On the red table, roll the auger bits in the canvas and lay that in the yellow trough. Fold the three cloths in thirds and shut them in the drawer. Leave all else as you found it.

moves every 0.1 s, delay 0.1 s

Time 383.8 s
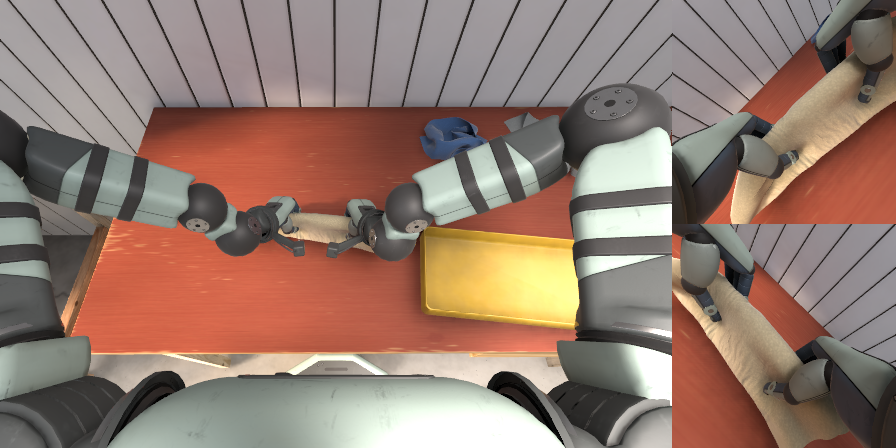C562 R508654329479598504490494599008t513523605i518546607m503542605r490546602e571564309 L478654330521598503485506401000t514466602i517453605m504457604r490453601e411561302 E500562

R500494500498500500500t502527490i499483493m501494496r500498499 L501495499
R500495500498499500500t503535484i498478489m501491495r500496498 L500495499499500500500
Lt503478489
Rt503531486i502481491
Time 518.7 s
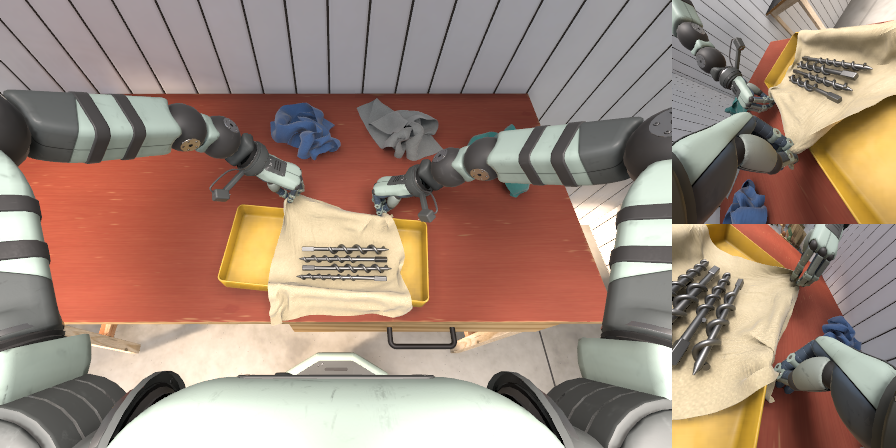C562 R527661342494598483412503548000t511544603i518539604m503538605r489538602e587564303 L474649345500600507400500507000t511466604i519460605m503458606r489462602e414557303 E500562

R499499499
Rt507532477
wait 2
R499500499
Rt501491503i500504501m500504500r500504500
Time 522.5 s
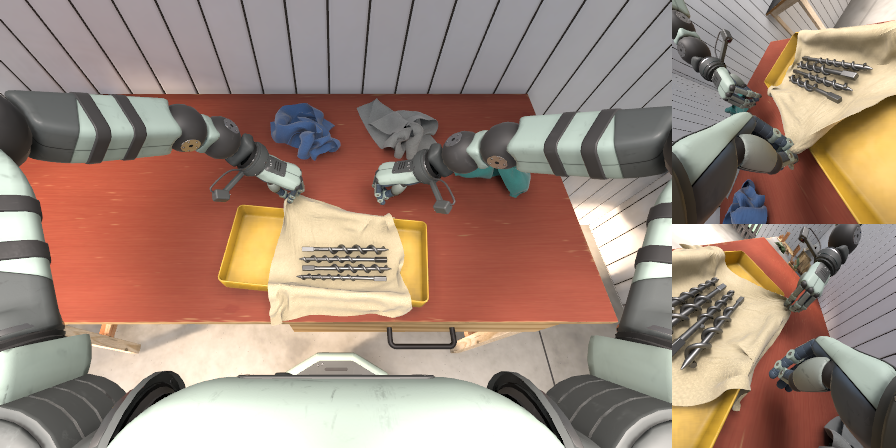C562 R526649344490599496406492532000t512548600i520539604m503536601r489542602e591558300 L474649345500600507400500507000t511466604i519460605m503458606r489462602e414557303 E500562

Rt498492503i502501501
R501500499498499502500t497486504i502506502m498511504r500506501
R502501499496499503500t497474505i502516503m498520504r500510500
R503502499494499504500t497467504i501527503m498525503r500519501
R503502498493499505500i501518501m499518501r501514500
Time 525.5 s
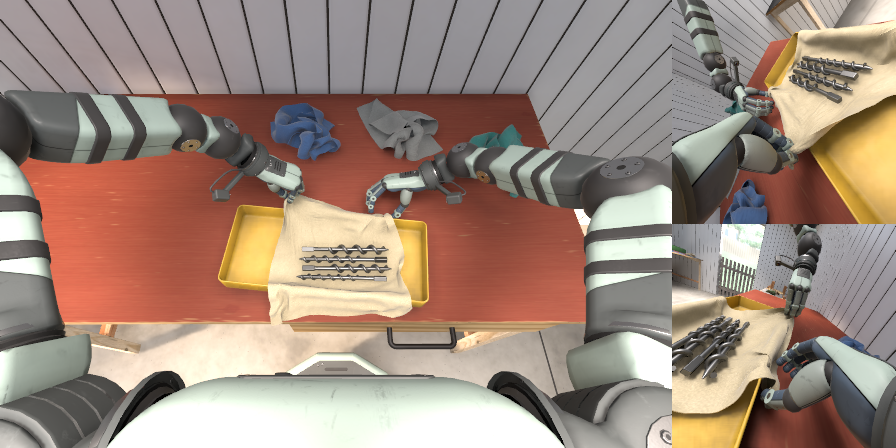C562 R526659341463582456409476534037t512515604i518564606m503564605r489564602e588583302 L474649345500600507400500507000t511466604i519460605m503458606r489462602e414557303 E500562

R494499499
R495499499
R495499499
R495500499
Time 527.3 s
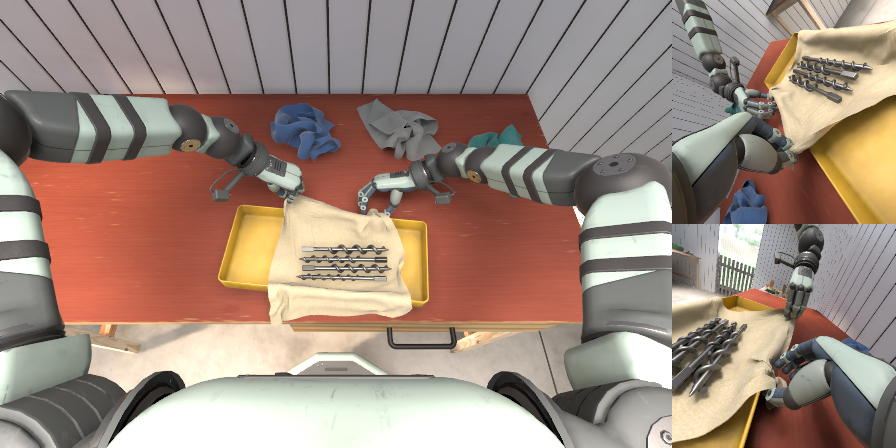C562 R522659341463582457409477534027t512520605i518557606m503560605r489559602e586582303 L474649345500600507400500507000t511466604i519460605m503458606r489462602e414557303 E500562

R501500498t500504500i500494500m500496500r500495500
R501499498t500505500i500494500m500496500r500495500
R501499498i500494500m500496501r500495500
R501499498t500505500i500494500m500496501r500495500
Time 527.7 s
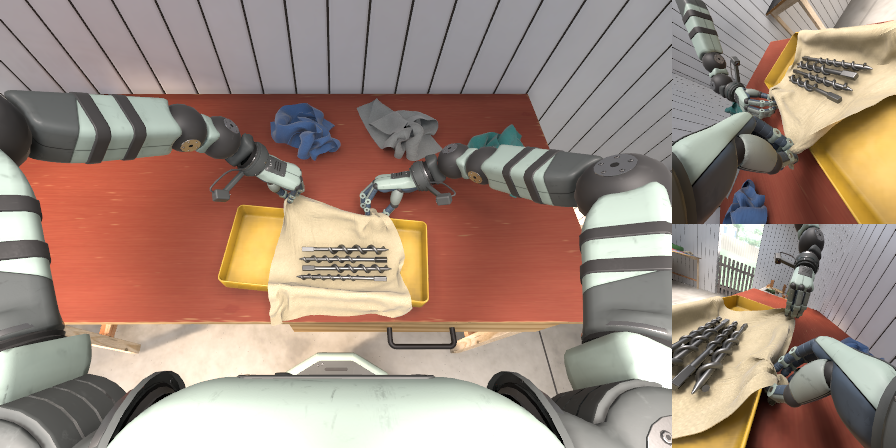C562 R522659341463582457409477534016t512524605i518550606m503555605r489553602e586582303 L474649345500600507400500507000t511466604i519460605m503458606r489462602e414557303 E500562

R502499498t500505500i500494500m500495500r500495500
Rt500505500i500493499m500494499r500495500
Rt500505500i500493499m500494500r500495500
Rt500505500i500494498m500495500r500495500
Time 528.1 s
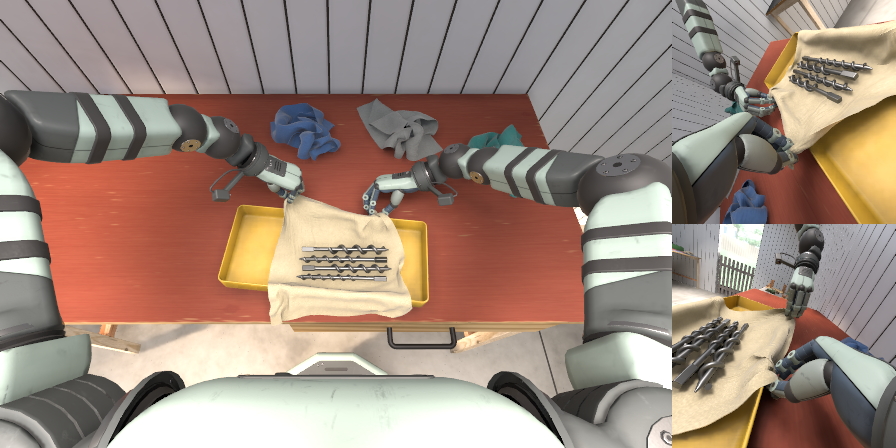C562 R523659341463582457409477534004t512529605i518543606m503549605r489547602e587582303 L474649345500600507400500507000t511466604i519460605m503458606r489462602e414557303 E500562

Rt500506500m500495500r500495500
Rt500508500m500494500r500494500
Rt501504499m500494500
Rm500493499
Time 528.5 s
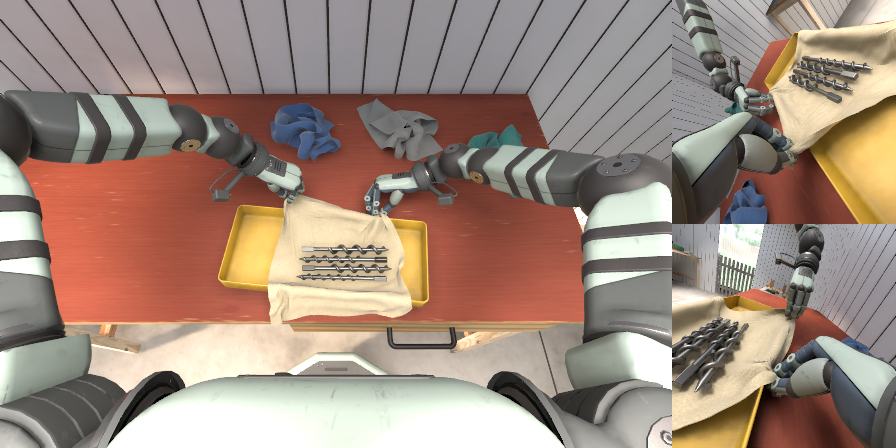C562 R523659341463582457409477534000t511529607i518540605m503544606r489540603e587582303 L474649345500600507400500507000t511466604i519460605m503458606r489462602e414557303 E500562

Rt502517495i499494497m501496497
Rt504533487i497486493m501493495
Rt507546475i496480488m502490493
Rt508548471i495477486m502487492
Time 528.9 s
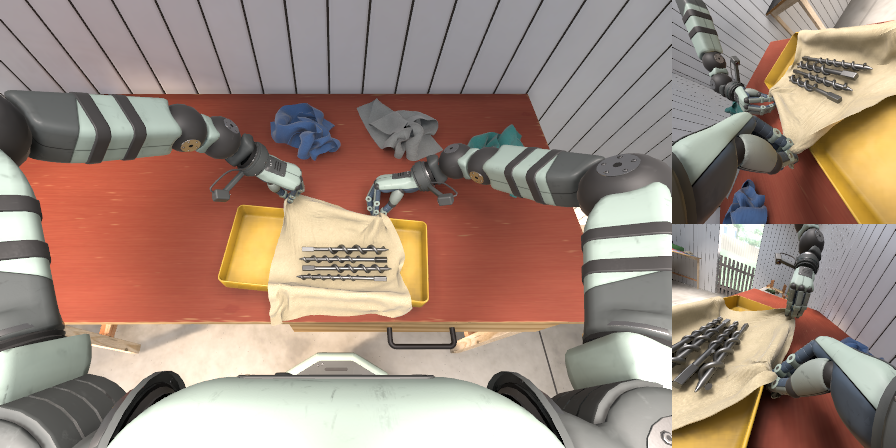C562 R523659341463582457409477534000t511530606i519540605m503543606r489539602e587582303 L474649345500600507400500507000t511466604i519460605m503458606r489462602e414557303 E500562

R500498499501499500500
R500496499503498500500
R500492500505498499500
R501489501507497498500
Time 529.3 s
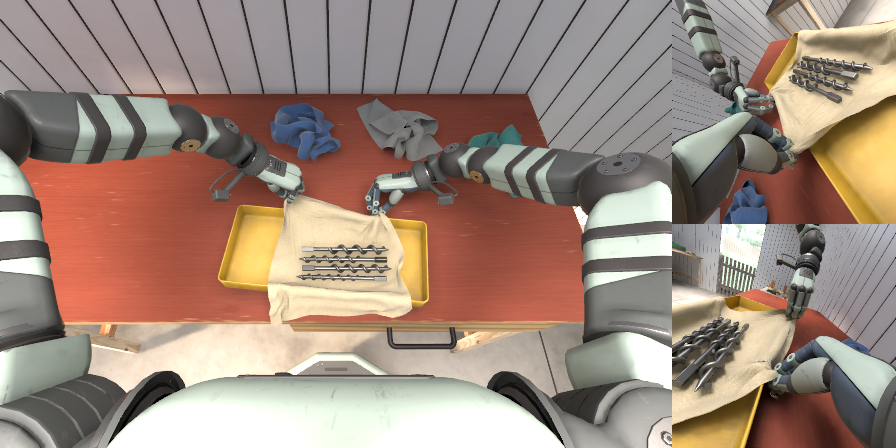C562 R523658341464583458408476532000t511531606i518541605m502543606r489539602e587580303 L474649345500600507400500507000t511466604i519460605m503458606r489462602e414557303 E500562

R501488501507496497500
R501489500508497497500
R501489499508497498500
R502490499508497498500
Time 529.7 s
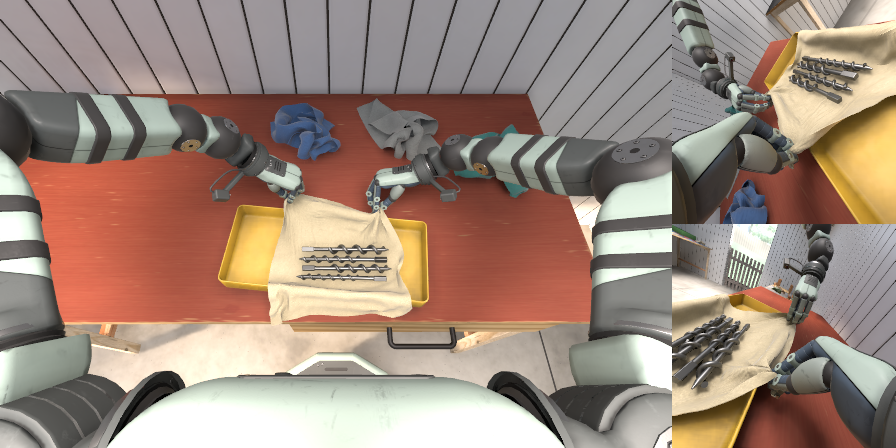C562 R523654342469589466406477526000t511531606i518541605m502543606r489539602e588574303 L474649345500600507400500507000t511466604i519460605m503458606r489462602e414557303 E500562

R501491498508497498500
R500491497508498497500
R500491497508498497500
R501492497507498498500
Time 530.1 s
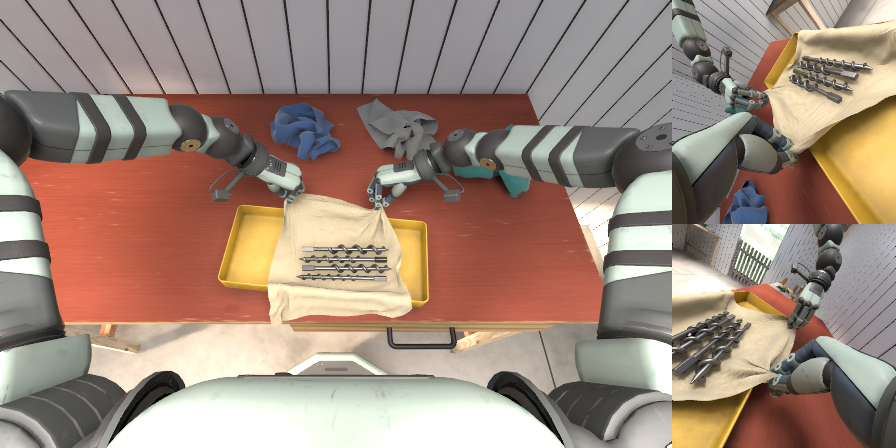C562 R524651341473593475405478520000t511532606i518541605m502543606r489539602e589567302 L474649345500600507400500507000t511466604i519460605m503458606r489462602e414557303 E500562

R501494498506498499500
R501495498505498499500
R500496498503499499500e502500499
Re503502498
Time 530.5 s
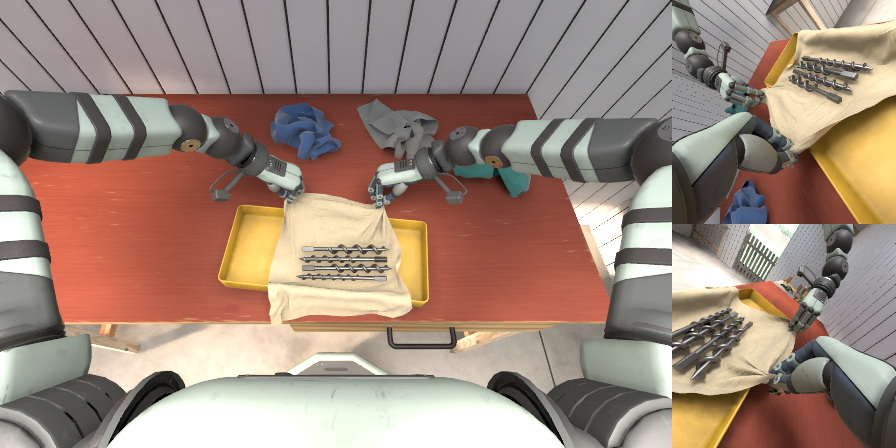C562 R524648341475595482404478515000t510533605i518541605m502542605r489539602e590564301 L474649345500600507400500507000t511466604i519460605m503458606r489462602e414557303 E500562

hold
hold
hold
R500499498501500500500 L500497496
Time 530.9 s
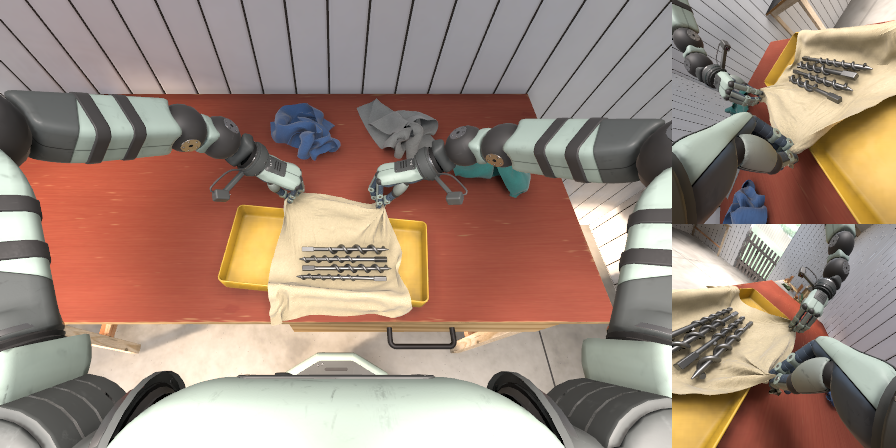C562 R524648341476595482404478515000t510533605i518541605m502542605r489539602e591565301 L474649345500600507400500507000t511466604i519460605m503458606r489462602e414557303 E500562

R500497496502499500500 L500495493
R500495494504498499500 L499493491501499500500
R500494492504498499500 L500492489
R500494491504498499500 L500490488501499500500
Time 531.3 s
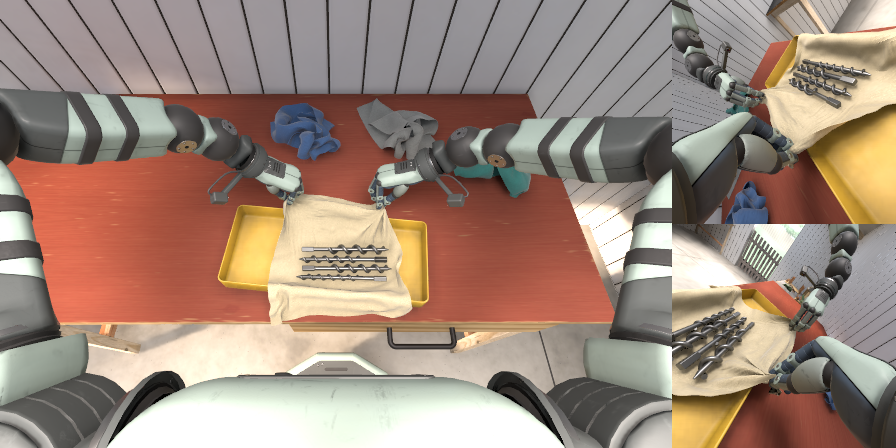C562 R524647339477596486403478512000t510533605i518541605m502542605r489539602e592562300 L474647342500600508400500506000t511466604i519460605m503458606r489462602e412554301 E500562

R500495491504498499500 L500490488501499500500
R500495492504498499500 L500491488501499500500
R500495491504498499500 L499492488501499500500
R500494489505498499500 L499493487501499500500
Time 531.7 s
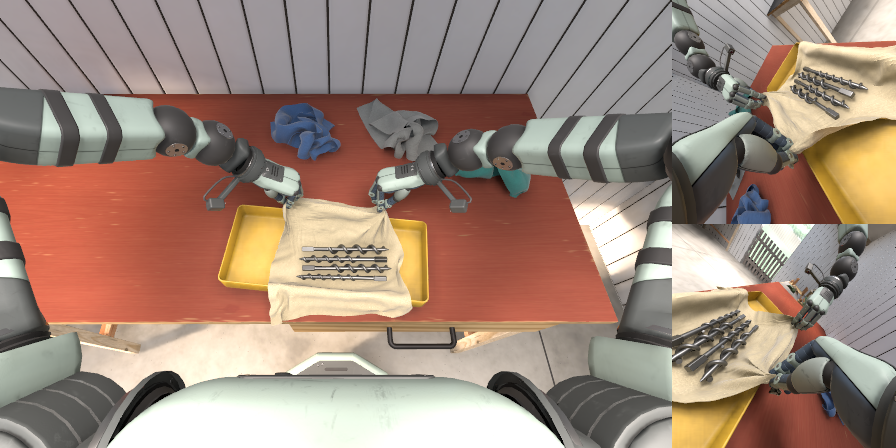C562 R524645336478597491403479508000t510534605i518541605m502542605r489539602e593559299 L474643337500600510400500505000t511466604i519460605m503458606r489462602e409551299 E500562

R500494488505498499500 L500493486
R500493487504499500500 L500493486502500500500
R500494487503499500500 L500494486
R500495486503500500500 L500495485502500500500
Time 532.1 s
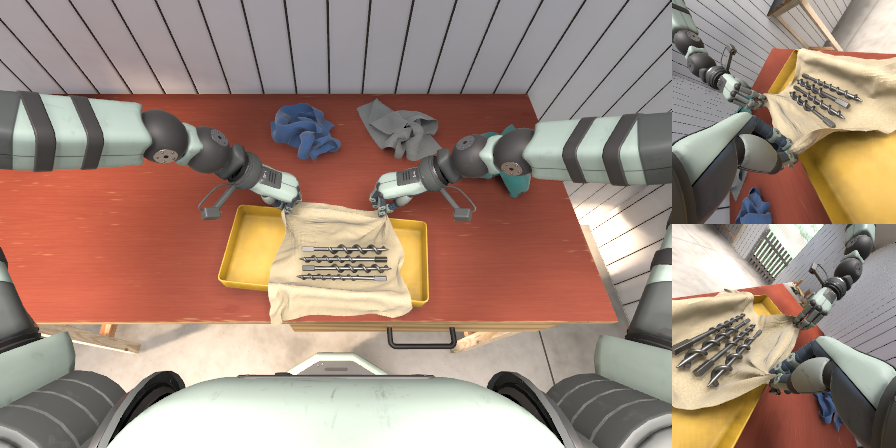C562 R524643332479598496402479505000t510534605i519541605m502542605r489539602e596556296 L474641332500599512400500504000t511466604i519459605m503458606r489462602e406549296 E500562

R500496487503500500500 L500496486
R500496486503500500500 L500497485501500500500
R500497486503500500500 L500497485501500500500
R500498486503500500500 L499498485502500500500
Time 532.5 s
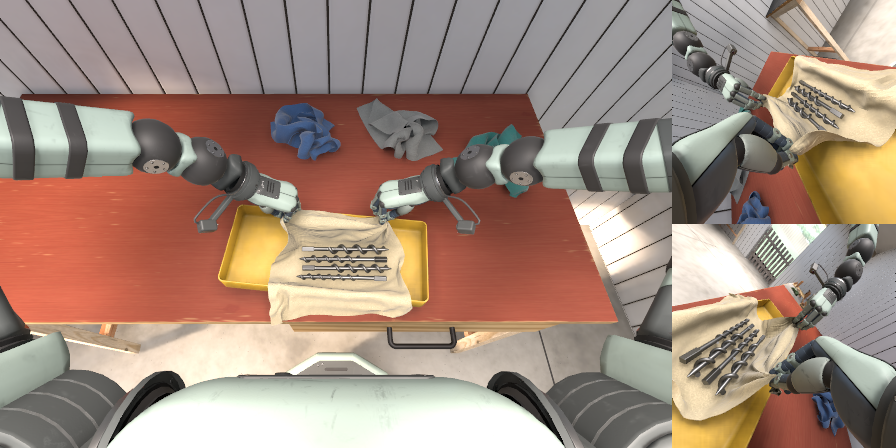C562 R524642327479598501402479504000t510534605i519541605m502542605r489539602e599554293 L474639326500599513400500504000t511466604i519459605m503458606r489462602e403547293 E500562

R500498486503500500500 L499499485e493502495
R500499486504500500500 L500500485501500500500
R500500486504500500500 L500501485501500500500
R500501486503500500500 L500502485502500500500
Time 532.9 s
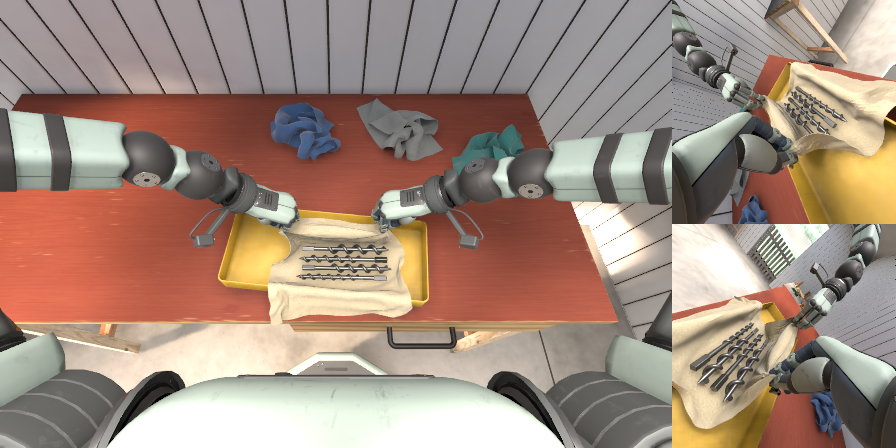C562 R524642321479598506402479503000t510534605i519541605m502542605r489539602e601553291 L474640321500599515400500504000t511466604i519459605m503458606r489462602e401548291 E500562

R500502486503500500500 L500502485502500500500
R500503486503500500500 L499503486
R500503486503500500500 L499504486502500500500
R500504487503500499500 L500505486
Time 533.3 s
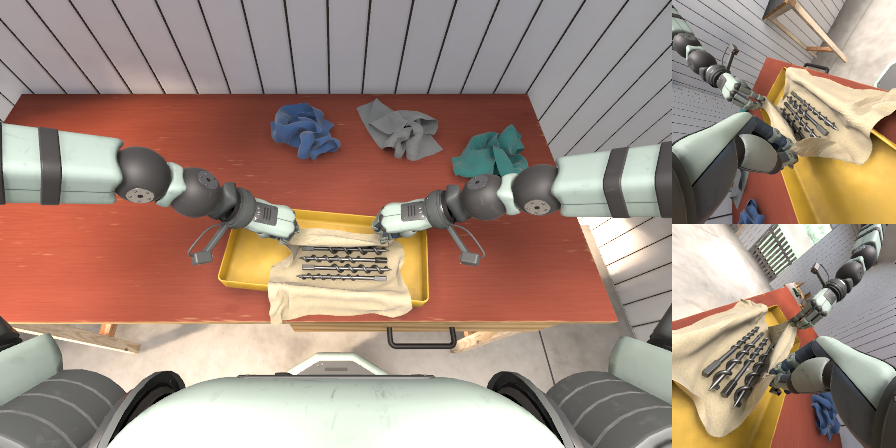C562 R524643316479597510402479502000t510534605i519541605m502542605r489539602e603553289 L474641315500598518400500504000t511466604i519459605m503458606r489462602e399548290 E500562

R501505487504500499500 L500506486502500500500
R501506487504500500500 L500507487
R500507488504500500500 L500507487501500500500
R500507488503500500500 L500508488501500500500
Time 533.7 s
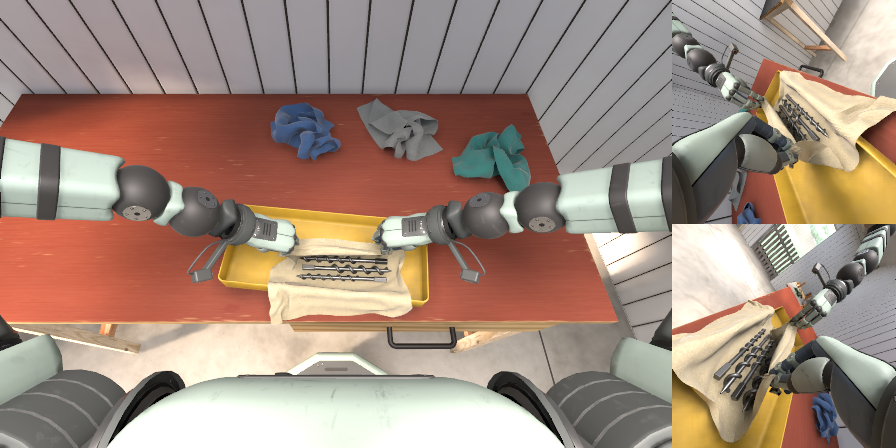C562 R524645312480597515402479501000t510534605i519541605m502542605r489539602e605555288 L474644310500598520400499504000t511466604i519459605m503458606r489462602e398550290 E500562

R500508489503500500500 L500509489502500500500
R500509489504500500500 L499509489502500500500
R500510490504500500500 L500510489502500500500
R500510491504500500500 L500511491502500500500
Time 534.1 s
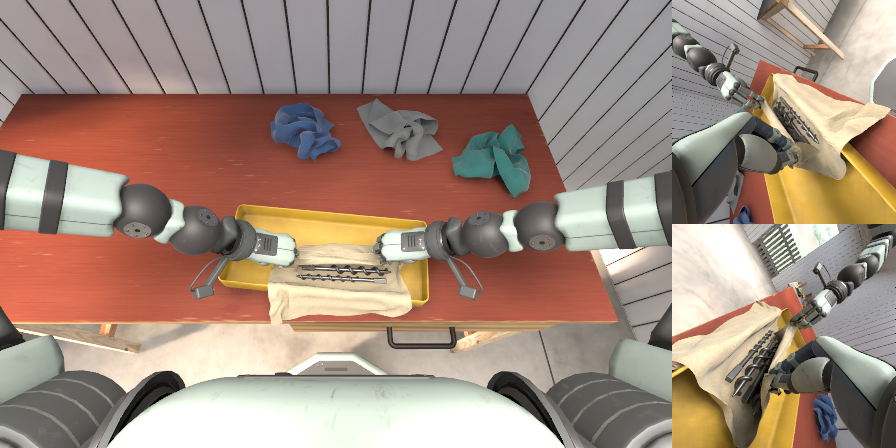C562 R524649308480596520402479500000t510534605i519541605m502543605r489539602e606559288 L474648306500597522400499504000t511466604i519459605m503458606r489462602e397554290 E500562

R500510492505500500500 L500512491502500500500
R500511492505500500500 L500511492502500500500
R500511493505500500500 L500512493502500500500t508462475
R501510494504500500500 L500512494502500500500
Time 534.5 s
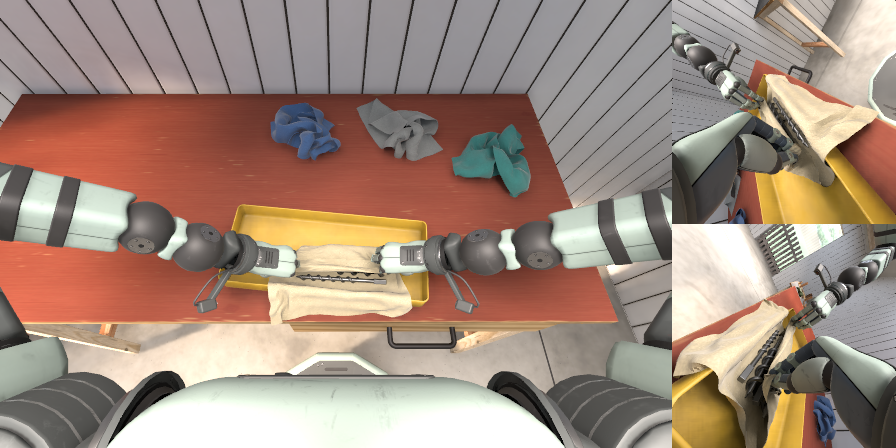C562 R524654306480594527402479499000t510534605i519541605m502543605r489539602e607564288 L474653304500597525400499504000t511466604i519459605m503458606r489462602e397559292 E500562

R500508496504500500500 L499511496502500500500
R500507497503500500500 L500508497502500500500
R500505497502500500500 L500505497
R500502498502500500500 L500502498501500500500
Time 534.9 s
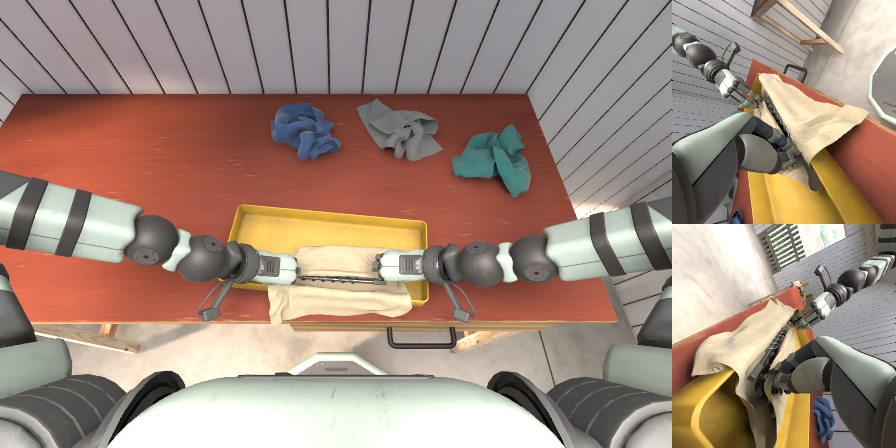C562 R524657305480593531402479498000t510534605i519541605m502543605r489539602e607567288 L474657302500596527400499504000t511466604i519459605m503458606r489462602e397562292 E500562

R500501499501500500500
R500500499
hold
Rt508542473m503488493 Lt508463476i495524486m502514492
Rt506531483i497484491m502494496r500505501 L500500499t506473485i497515492m501507495r500495501
Rt503506496i499502499m501506499r499514501 Lt503495496i499495500m501493498r498484502
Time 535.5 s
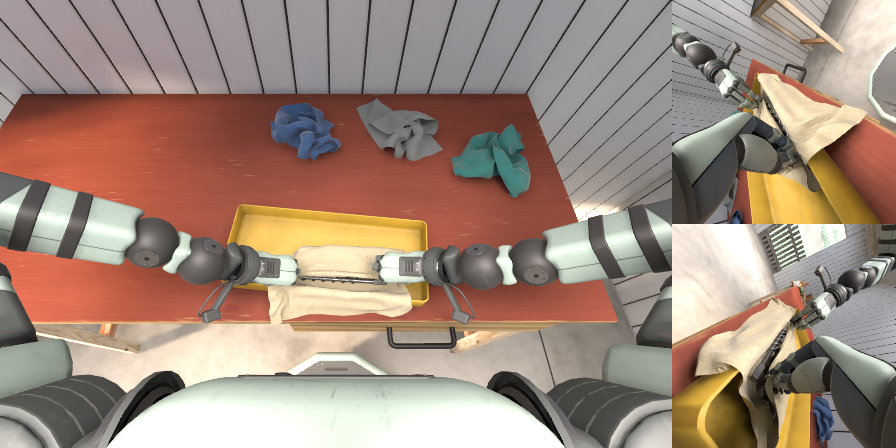C562 R524657305480593531402479497000t510534605i519541605m502543605r489539602e607568288 L474657303500596527400499504000t511466604i519460605m503458606r489461602e396563292 E500562

Rt502487499i500515501m502512500r499517501 Lt502512500i499487500m501488500r499482500
Rt502483499i499515499m501514500r500515499 Lt502516501i499482501m501484500r500488499
Rt503481500i499517499m501513500r501509499 Lt502519501i499482499m501486500r502493499
Rt501491500i499508499m500506500r501505499 Lt500508501i500491500m500493500r501496499
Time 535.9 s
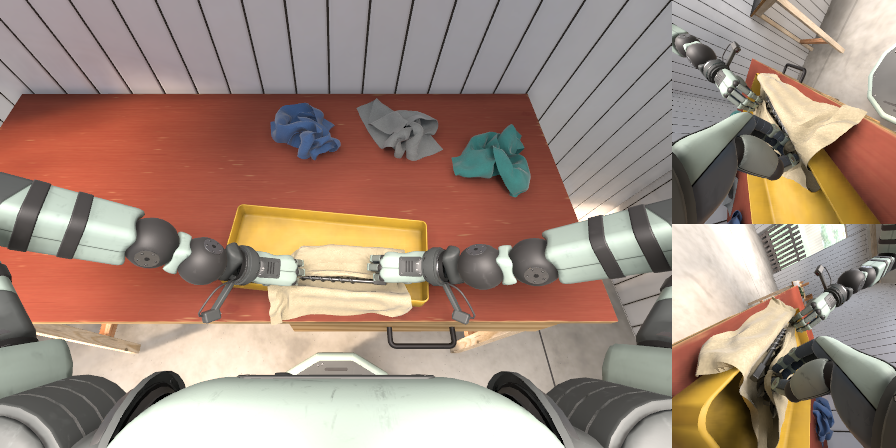C562 R524657305480593531402479497018t512524604i518554605m503555605r489556603e607568288 L474657302500596527400499504018t513476604i518446606m503444605r488445603e396563292 E500562

Ri500502500 Li500498500m500499500
Rt500498501 Lt500499500r500498500
Rt501507500m500499500r500497500
Rt501517497i500494499m500497499 Lt500499500i500501500
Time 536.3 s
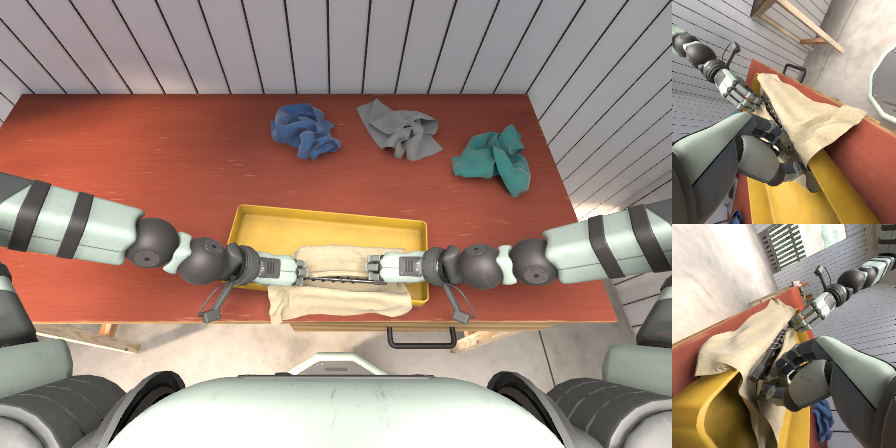C562 R524657305480593531402479497027t512520604i518559605m503559605r489559602e607568288 L474657303500596527400499504027t513481604i518441605m503441605r489441602e396563292 E500562

R500500497t503525492i499489497m500494498
R500500494t502517495i499492498r500497500 L500499498
R500499492t500504499i500497500m500497500r500497500 L500498497
R499499491t499496502i500501501r500496500 L500497497
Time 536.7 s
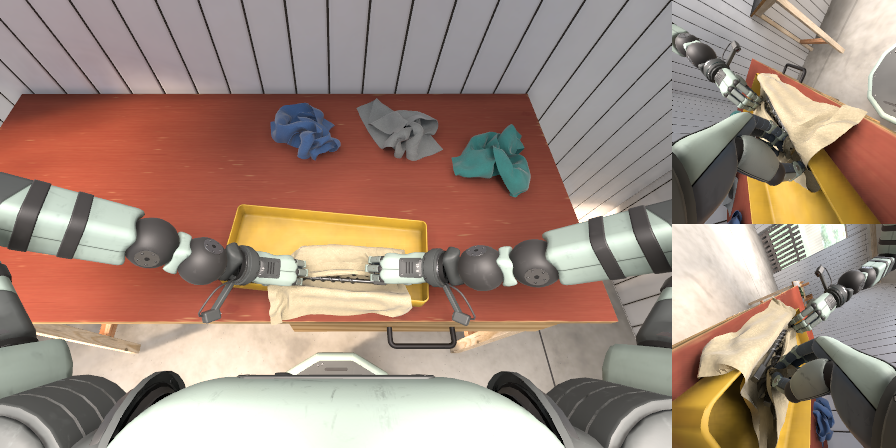C562 R524657303480593531402479497001t514539600i517552603m503554603r489555602e608568288 L474657302500596527400499504026t513480604i518441605m503441605r489441602e396563292 E500562

R499498491t499494503i500501501m500500501 L500495497
R500497491t499494503i500502501m500500501r500497500 L500494498e496500496
Rt500495502 Le496500497
Rt500496501r500498500
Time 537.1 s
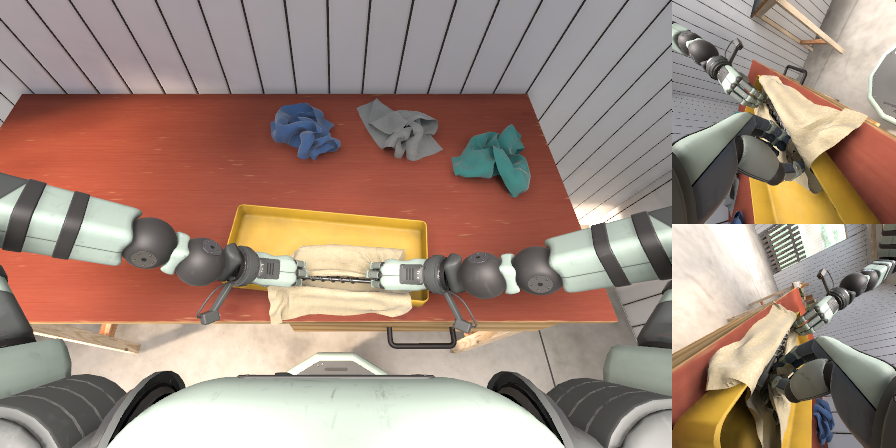C562 R524656300480593531402479497008t513533603i517553605m503554604r489551602e609568287 L474655302500596528400499504026t513480604i518441605m503441605r489441602e395562291 E500562

Rm500499500r500498500
R500500499t500498501 L500500499
Rt500498501i500501500
R500495498 L500496498
R500490498 L499491498
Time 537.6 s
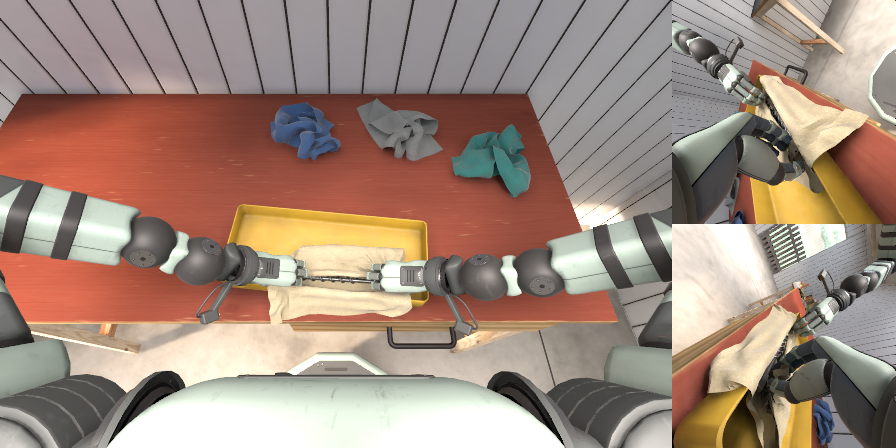C562 R524656300480593531402479497012t513529604i517554605m503553605r489549602e609568286 L474655302500596527400499504026t513480604i518441605m503441605r489441602e395562291 E500562

R500485501498500500500 L500486501499500499500
R501483504496500499500 L502485505496501498500
R500486508494500499500 L504488510494501497500
R500491511492500498500 L505494512493501497500
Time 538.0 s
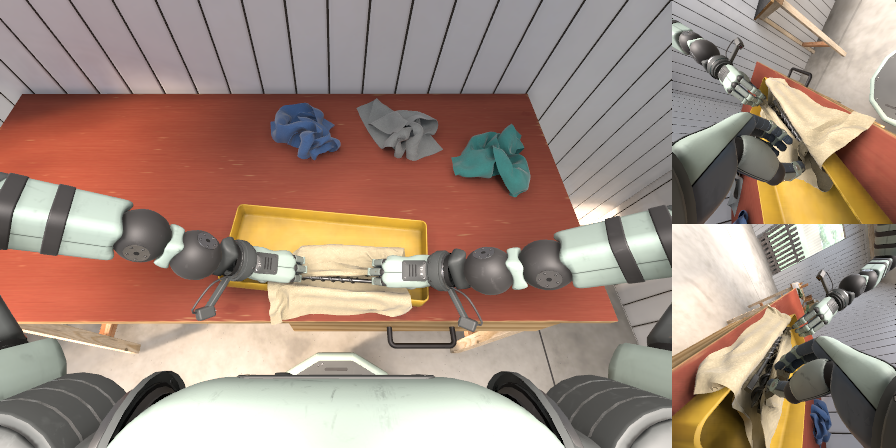C562 R524650301480594528402480498012t513529604i517555605m503553605r489549602e609561286 L475650303502597524400501505026t513480604i518441605m503441605r489441602e395557290 E500562

R500495513491500498500 L505497512492500496500
R500497513491500498500t500499500 L505498511492500496500
R500498512491500498500 L505497510492500496500
R500497511491501498500 L505497510492501496500
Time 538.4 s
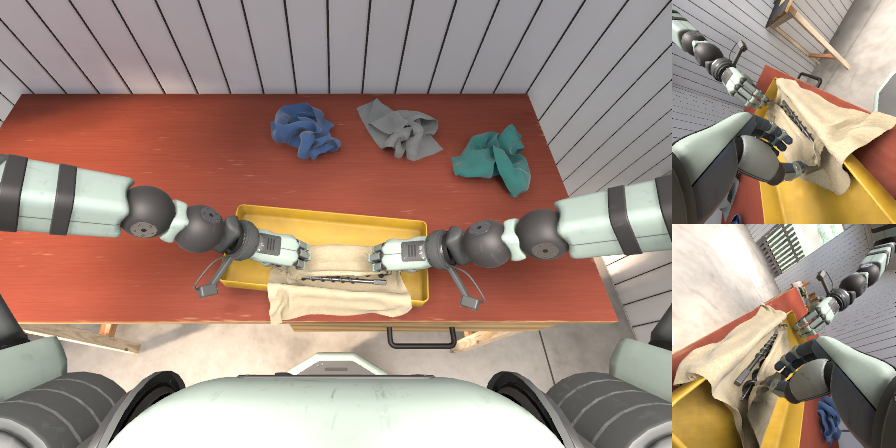C562 R525649306483597516402482501013t513528604i517555605m503553605r489549602e604555289 L477649308507599513400507504026t513480604i518441605m503441605r489441602e398556292 E500562

R500497511492501498500 L505498510493501496500
R500498510492500498500 L504498509494501497500
R500498508494500499500 L504498508495500497500
R500498505495500499500t500495500i500501500m500503500r500507500 L503498506496500498500
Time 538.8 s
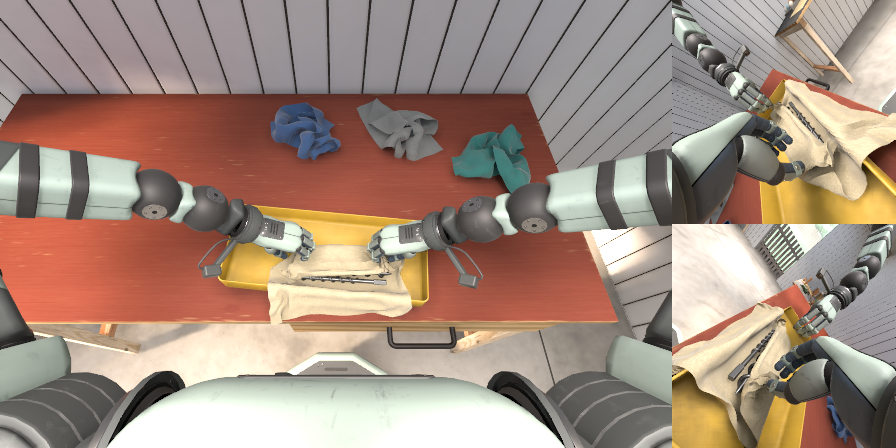C562 R525648310485599504401485503013t513528604i517555605m503553605r489549602e600553292 L479648312512599503401512505026t513480604i518441605m503441605r489441602e400557294 E500562

R500499502t500492500i500504500m500506500r500509500e500502501 L501499502497500499500
Rr500509500e502503500
hold
R500499499
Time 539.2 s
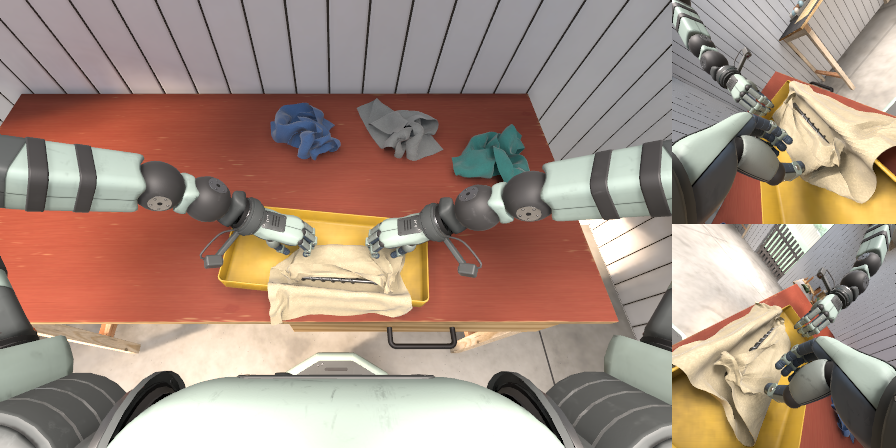C562 R525648311486599500401486504025t513521604i517558605m503558605r489558602e600553292 L479648313514599499401514504026t513480604i518441605m503441605r489441602e400557294 E500562

hold
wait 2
L500500500
hold
hold
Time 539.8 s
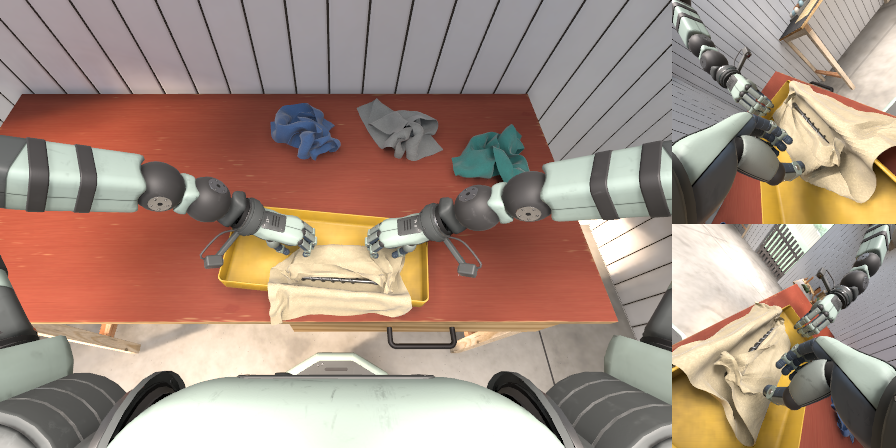C562 R525648311486599501401486504026t513520604i517559605m503559605r489559602e600553292 L479648313514599499401514504026t513480604i518441605m503441605r489441602e400557295 E500562

R497500498501500501500i500501500r500499500 L502500498501500499500t500499500i500501500r500501500
R494502498502500501500t500504500i500497500m500497500r500496500 L504502498503500499500t500496500i500505500m500504500r500505500
R491503497504500502500t500507500i500494500m500493500r500495500 L506503497504500498500t500495500i500505500m500507500r500506500
R489503496505500502500t500509500i500490500m500490500r500495500 L508504497505500498500t500495500i500506500m500505500r500506500
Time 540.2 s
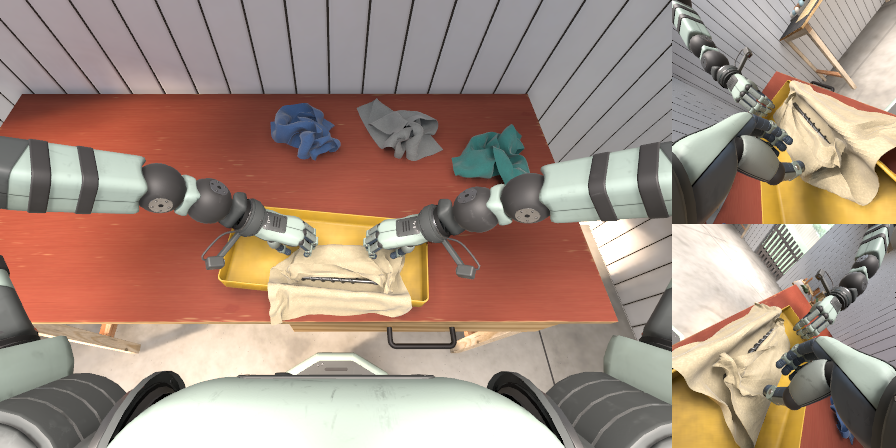C562 R523648311485599502401485503023t513522604i517558605m503557605r489557602e600555293 L481648313515599502401515504022t513478605i518444606m503443605r489444602e400558295 E500562

R487504496505500502500t500504499i500499500m500499500r500496500 L509504497505500497500t500496500i500506500m500505500r500506500
R487504496505500502500t502517494i500492497m500497498r500495500 L509504497505500497500t500496500i500505500m500505500
R487504496505500503500t500500501i500499500m500499500r500497500 L508504497505500497500t500496500
R487504496505500503500t499499502i500498501m500497501r500497500 L508505497505501498500t500495499i500504499m500501500
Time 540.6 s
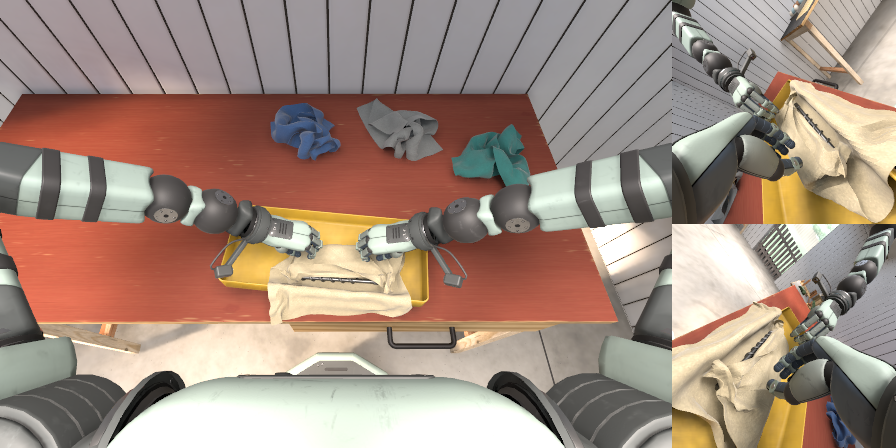C562 R518650310482598509402482502004t514534602i517550604m503552604r489551602e598558295 L484650312519598508402518506010t513473605i518450606m503450605r489450603e401562296 E500562

R487504496505500503500t499495503i500500502 L509505497505501498500t501484494i500510496m500504498
R487504496505499502500t501508497i500496499m500498499 L509505497505500497500t500499500i500501500m500501500
R487504496505499502500t500501500i500499500m500499500 L509505497505500497500i500497501
R488505495505500502500t500499500 L508506497505500497500m500499501
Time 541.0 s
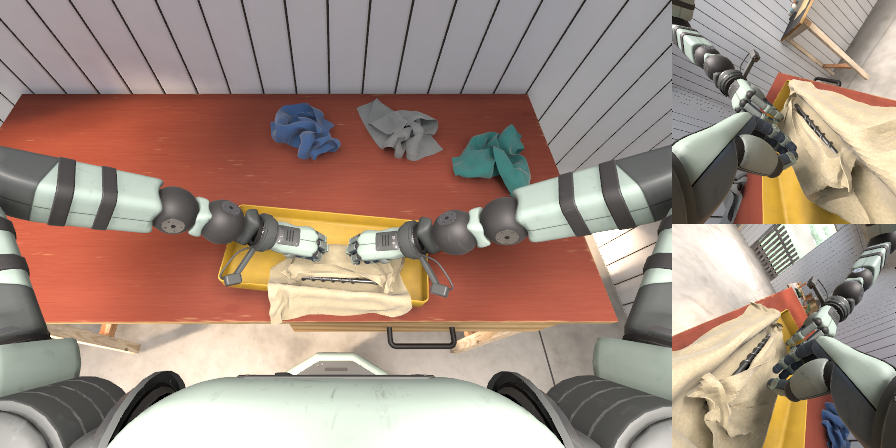C562 R512652309478596516402478500002t513534603i517548605m503549605r489549602e596562298 L488653312522596515403521508000t513466603i518455604m503452605r489451602e402565297 E500562

R491507495504500502500 L506508497
R494508496503500502500 L504509497502500499500
R497507497 L502508498
R499505498 L501506498
